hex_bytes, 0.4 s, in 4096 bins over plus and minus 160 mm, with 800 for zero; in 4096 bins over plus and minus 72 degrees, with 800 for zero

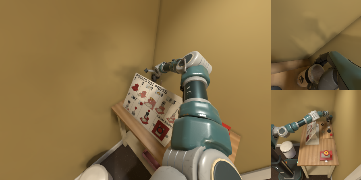R 173 516 735, 1 100 1, 3 -1 100, 42, tips 15 17 124, 24 75 125, 6 74 125, -10 41 57, -22 41 52. Base. Camera 613, 0 64 77, 100 0 0

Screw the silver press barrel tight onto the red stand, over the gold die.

8057F13B1800800800B65800800800800800800800800800800800800800800800800800800
